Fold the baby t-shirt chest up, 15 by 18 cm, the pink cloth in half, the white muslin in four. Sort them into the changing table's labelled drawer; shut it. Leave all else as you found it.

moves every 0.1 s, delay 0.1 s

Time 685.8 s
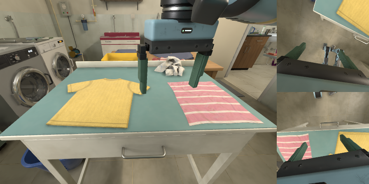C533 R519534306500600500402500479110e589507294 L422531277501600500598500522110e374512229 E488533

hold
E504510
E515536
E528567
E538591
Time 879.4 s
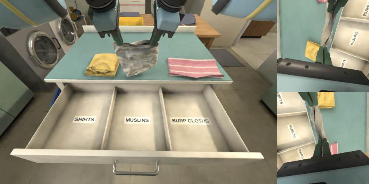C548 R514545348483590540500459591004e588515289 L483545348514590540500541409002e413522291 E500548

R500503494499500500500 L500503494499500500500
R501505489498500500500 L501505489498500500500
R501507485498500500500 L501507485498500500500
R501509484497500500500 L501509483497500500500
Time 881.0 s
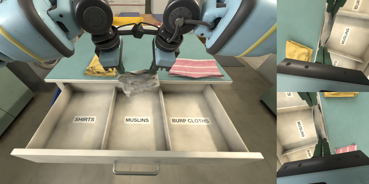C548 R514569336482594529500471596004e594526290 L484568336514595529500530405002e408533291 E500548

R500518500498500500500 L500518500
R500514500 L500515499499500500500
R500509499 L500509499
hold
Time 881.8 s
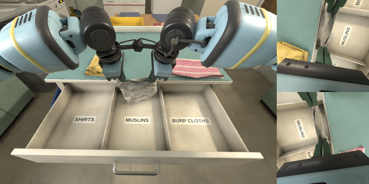C548 R514578336482595527500473596004e594531291 L484577336514595527500528404002e407538291 E500548

R500499501
hold
hold
hold
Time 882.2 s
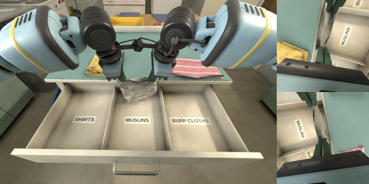C548 R514577336482595527500473596004e594531291 L484577336514595527500528404002e407538291 E500548

hold
hold
hold
hold
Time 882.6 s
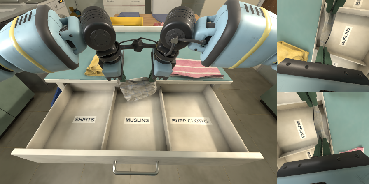C548 R514577336482595527500473596004e594531291 L484577336514595527500528404002e407538291 E500548

hold
hold
hold
hold
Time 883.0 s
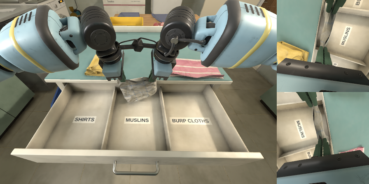C548 R514577336482595527500473596004e594531291 L484577336514595527500528404002e407538291 E500548

hold
hold
hold
hold
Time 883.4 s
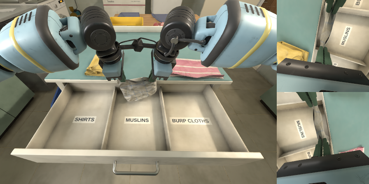C548 R514577336482595527500473596004e594531291 L484577336514595527500528404002e407538291 E500548

hold
R500501500
R500505499 L500505499
R500510498 L500510498
R500512497 L499513497
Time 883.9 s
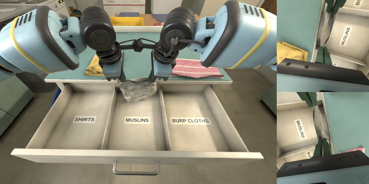C548 R514578336482595527500473596004e594531291 L484578336514595527500528404002e407538291 E500548

R500513495 L500513495
R500514493 L500513493
R500514491 L500513491
R500513488 L500513489
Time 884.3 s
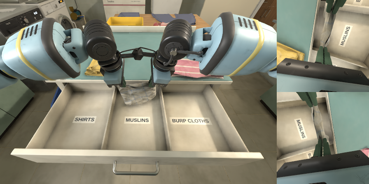C548 R514584334482595527500472596004e595534291 L484583334514595528500528404002e406542291 E500548

R500513487e503503499 L500513486
R500514485e505501498 L500514484
R500514484e503504499 L499514484
R500515484 L500515484499500500500e493505497
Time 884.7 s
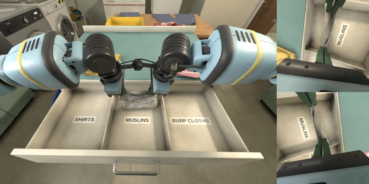C548 R514590328482595527500472596004e597535290 L484589328514595528500528404002e404545290 E500548

R500516484499500500500 L500516483
R501515484 L500515484499500500500
R501516484499500500500 L500516484
R500516484499500500500 L500516484499500500500
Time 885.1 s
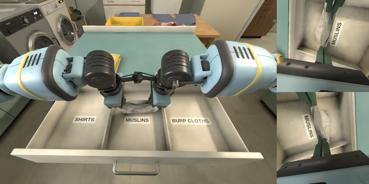C548 R514597321482595526500473596004e598539290 L484596321514595527500527404002e402548289 E500548

R500516484 L500516484
R500515484499500499500 L500515484498500500500
R500514484498500500500 L500514484
R500514484498500500500 L499513484498500500500
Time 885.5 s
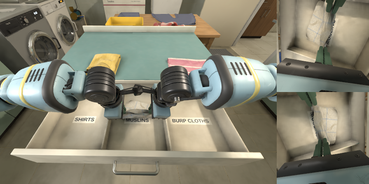C548 R514603314483595525500474597004e599542289 L484603314514596525500525403002e401552288 E500548

R500514485 L499513485
R500513486499500500500 L500513486498500500500
R500512488498500500500 L500512487
R500511489498500500500 L500512489498500500500
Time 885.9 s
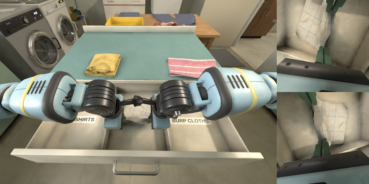C548 R514610307483596523500477597004e599547289 L484609307514596523500523403002e400556286 E500548

R500511490497500500500 L499511490497500500500
R500511492497500500500 L499510491e499502499
R500509493498500500500 L500509493498500500500
R500505496 L500505496
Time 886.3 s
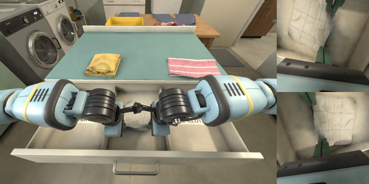C548 R514614303483597520500480598004e599549289 L484614303514597520500520402002e400558286 E500548

R500502498
hold
hold
hold
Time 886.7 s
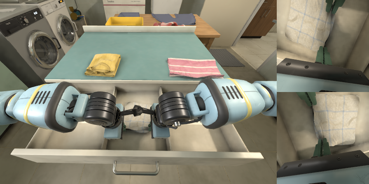C548 R514616302482597519500481598004e599550289 L484615302514597519500519402002e400559286 E500548

hold
L500500501
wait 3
R500501500499500500500 L500502499499500500500
R500503499 L500503499
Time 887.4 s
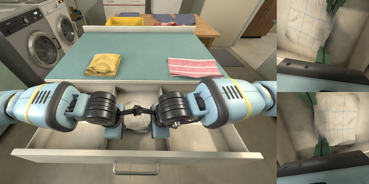C548 R514616302482597519500481598004e599550289 L484615302514597519500519402002e400559286 E500548

R500504498499500500500 L500504498499500500500
R500504498499500500504 L500503498498500500510
R500502499497500500500e499497501 L500502498497500500506
R500501498495500500506 L500501498496500500506
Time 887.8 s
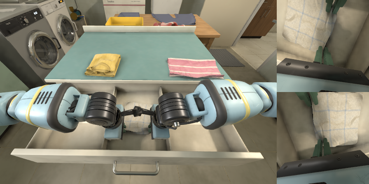C548 R514617301482597517500483599007e599551289 L484616301514598517500517401011e400559286 E500548

R500500498495500500500 L500500498495500500500
R500500497495500500507 L500500497494500500506
R500500497495500500500 L500500497495500500500
R500500496495500500500 L500500496495500500500
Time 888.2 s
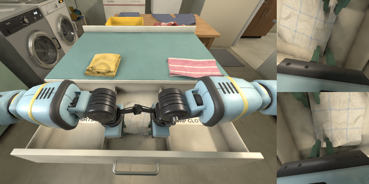C548 R514617300482598509500491600020e599550289 L484617300514599509500509400020e400560286 E500548

R500500495494500500500 L500500495494500500500
R500500494494500500500 L500500495494500500500
R500500493495500500500 L500501493495500500500
R500500492495500500500 L500501492495500500500
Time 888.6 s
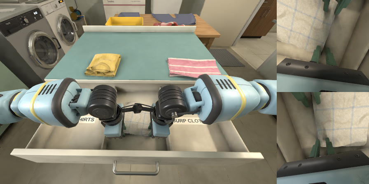C548 R514617298482598501500499600020e599551289 L484616298514599501500501400020e400560286 E500548

R500500492494500500500 L500500491494500500500
R500500492494500500500 L500500492494500500500
R500500493495500500500 L500500493495500501500
R500500494495500500500 L500499494495500501500
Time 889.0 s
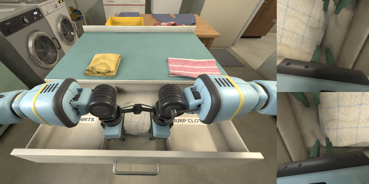C548 R514617294482598492500508600020e599552289 L484617294514599492500491400020e401561286 E500548

R500498495496500500500 L500497496
R500495497498500500503 L500495498498500500503
R500488499 L500489498
R501482499500500500503 L500484499
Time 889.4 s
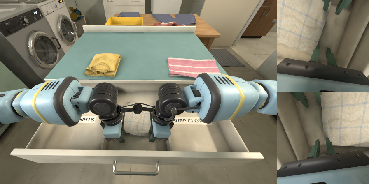C548 R514616292482598488500512599023e599552289 L484615293514598488501488401023e401561286 E500548

R500479499 L500481499
R500478500500500500503e500485501 L500479500500500500504e499486503
R500478501 L500479501501500500500
R500478502502500500504 L499479502502500500504
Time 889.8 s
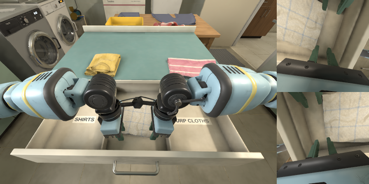C548 R514606292482598488500512599026e599547289 L484606292514598488500488401027e401556287 E500548

R500477504503500500500 L500478504502500500500
R500476506502500500504 L500477507502500500504
R500476509502500500500 L500477509502500500500
R500477510503500500504 L500476511503500500503
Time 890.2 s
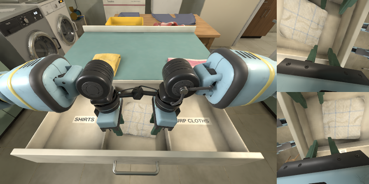C548 R514596294482598491500509600034e600541289 L484596294514599491500491400035e401551288 E500548

R500477511503500500500 L501476511503500500500
R500478512503500500503 L500477512503500500504
R500479514503500499500 L500479514503501500500
R499480514503500499504 L500481514503501500504e501486501
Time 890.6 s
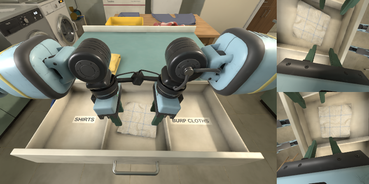C548 R514586300482598496500504600041e599536289 L484586300514599496500496400042e402545289 E500548

R500481515503500500500 L500482516503500500500
R500482518503500501503 L500482518504499500503
R500484520503500500500e497489500 L501483520504500500500
R500484522504500500504e496488500 L500484522504500500504
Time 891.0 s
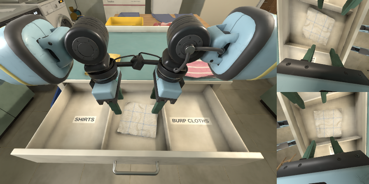C548 R514578307482598500500500600048e598532289 L484578307514599501500501400049e403540289 E500548

R500484524504500500500 L500484524503500500500
R500485525504500500503 L501485525503500500503
R500485527504500500500 L501486527504500500500
R500486526504500500500 L500487526504500500500
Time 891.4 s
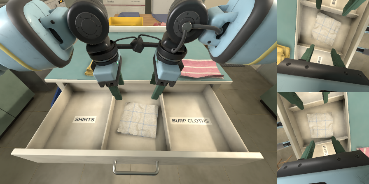C548 R514571318482598506500494600056e596528289 L484571317514599505500506400056e406536290 E500548

R500492516 L500492516
hold
hold
L500500500
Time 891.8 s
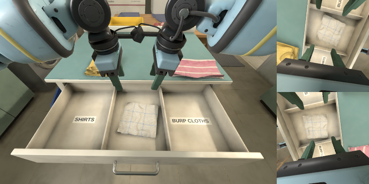C548 R514568323483598508500491600056e594526290 L484568323514599508500508400056e408534291 E500548

hold
hold
hold
R500501500
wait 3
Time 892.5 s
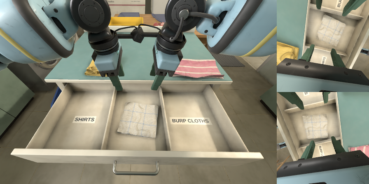C548 R514569323482598509500491600056e594526290 L484568323514599508500508400056e408534291 E500548

B500501500
B501505500
B501510500
B501515500
B501520500
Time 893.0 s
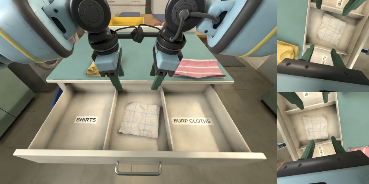C548 R514569323482598509500491600056e594526290 L484569323514599508500508400056e408534291 E500548

B501525501
L499500500 B502529501
B502531500
B502533500
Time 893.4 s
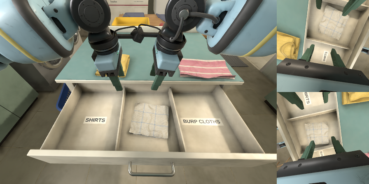C548 R514569323482598509500491600056e596526290 L484568323514599508500508400056e409534291 E500548

B502535500
B502536501
B502536501
B502535500
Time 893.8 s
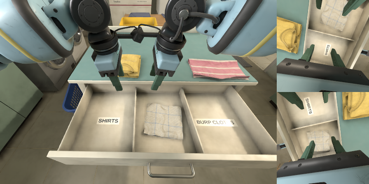C548 R514569323482598509500491600056e596526290 L484568323514599508500508400056e410534291 E500548

B502534500
B502531500
B502528501
B501524501
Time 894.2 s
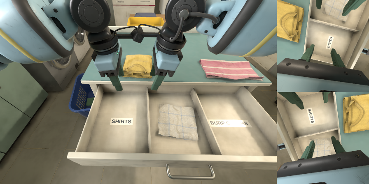C548 R514569323483598509500491600056e596526290 L484568323514599508500508400056e410534291 E500548

B501520500
B501515500
B501511500
hold
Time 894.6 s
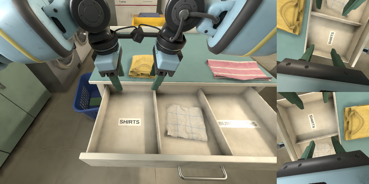C548 R514569323483598509500491600056e595526290 L484568323514599508500508400056e409534291 E500548

hold
hold
hold
hold
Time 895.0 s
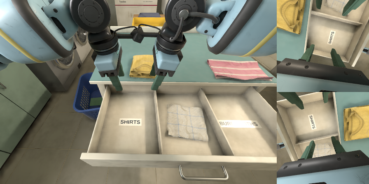C548 R514569323482598509500491600056e594526290 L484568323514599508500508400056e407534291 E500548

hold
hold
R501500502 L501500502
R503500512501501500500 L503500513501501500500
R506500523501502500500 L505500525501502500500
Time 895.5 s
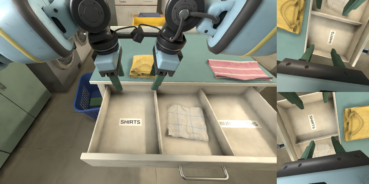C548 R514569324482598509500491600056e594526290 L484568324514599508500508400056e408534291 E500548

R509501530501502500500 L507501532502502500500
R510502533502503500500 L508502536502502500500
R509502533503503500500 L509503536502503500500
R508503532503503500500 L510503535503503500503
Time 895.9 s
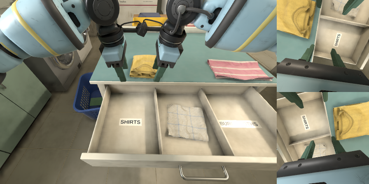C548 R518569335483598511504489599056e592528291 L487569336515598510497510401056e415535293 E500548

R508504530503503499500 L510504533503503500500
R507505527503503499503 L509505529503503500500e521497503
R505508521502503500500 L508507524503503500500
R504512517 L508509519503502500500
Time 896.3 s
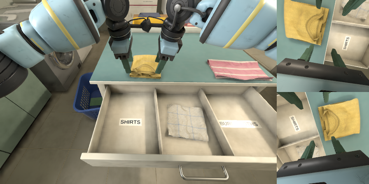C548 R521571349484598515508486599058e588529292 L491571351515598512492513401059e426534296 E500548

R502517512501501500500 L506516513
R501519508 L505519510
R500513504 L502513505
L501504501
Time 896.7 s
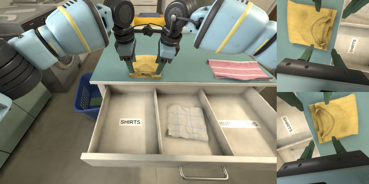C548 R522578354485597517510485598059e587533293 L494577357515598514490515402059e432537296 E500548

L500500500
hold
hold
hold
hold
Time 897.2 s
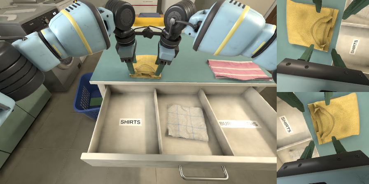C548 R522579355484597517510484598059e587533294 L494578358515598514490516402059e432538297 E500548

L500500499
hold
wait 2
R501503501 L500503500
R501507502 L500507501
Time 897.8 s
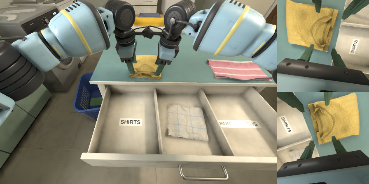C548 R522579355484597517510484598059e587533294 L494578357515598514490516402059e432538297 E500548

R501510502 L500510501
R501511502 L500510501
R502511502 L500510501
R502511502 L500510502
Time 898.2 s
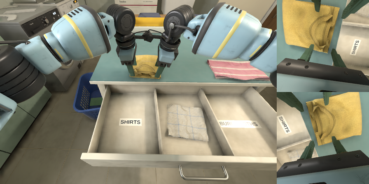C548 R523582355484597517510484598059e587535294 L494582358515598514490516402059e432540297 E500548

R502510501 L500510502
R501508501 L500508501
R500504501 L500504500
hold
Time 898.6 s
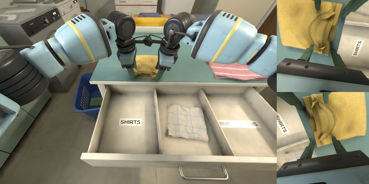C548 R523587356485597517510484598059e587537294 L494586358515598514490516402059e432542297 E500548

R500500500
hold
hold
R500501500 L500501500
R500502500 L500502500
hold
hold
R500502500
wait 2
R500503502501500500495 L500502502501500500494
R501502504502500500488 L500502504502501500488
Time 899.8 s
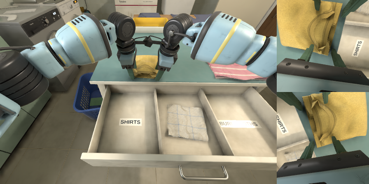C548 R523587356484597517510484598059e587538294 L494586359515598514490516402059e432542297 E500548

R501503505503500500500 L501502505503500500500
R500502505503500500495 L501501505503500499494
R500502505503500499500 L501501505503500499500
R500502505504500499493 L500501505503500500494
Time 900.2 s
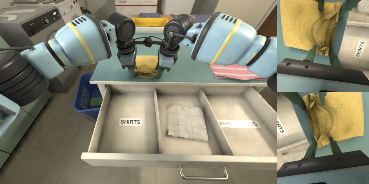C548 R524587358485597521510480598042e587538294 L494586361516597518490520403041e431543297 E500548

R500502506504500500500 L500501504504500500500
R501502505505500500494 L501501504504500499494
R501502505505500500500 L500501504505500499500
R501502505506500499493 L500501504506500499493e492497500
